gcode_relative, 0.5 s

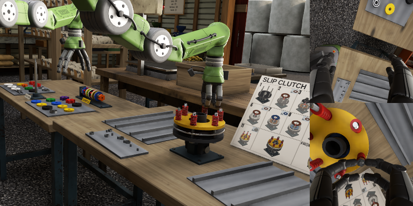R 637 -335 977, 0 0 -100, 83 56 0, 14, tips 19 -16 131, 18 15 131, -18 13 130, -18 -12 130. L 645 348 1035, 0 0 -100, 100 -3 0, 126, tips 19 74 147, 18 -74 147, -18 -74 146, -18 74 147. Base. Camera -482 -799 1250, 83 52 -22, 54 -84 6

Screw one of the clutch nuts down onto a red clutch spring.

T1 G91 G1 X-17.5 Y-0.4 Z-0.3 A0.0 B0.0 C-58.3 S11.2
